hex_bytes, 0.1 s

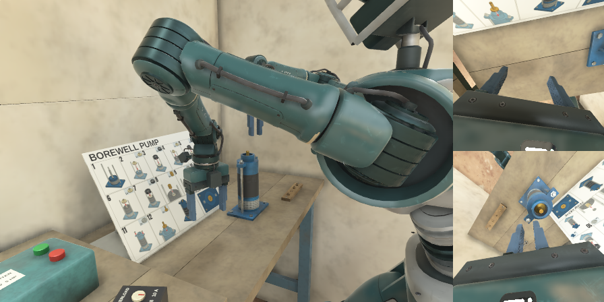R 91 141 904, 0 100 2, -91 1 -42, 20. L -57 310 675, 0 100 1, 81 0 58, 82. Base. Camera 410, -1 22 98, 100 3 0

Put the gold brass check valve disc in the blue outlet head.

7C46FC7A87F87FD7F5743800800800800800800422800800800
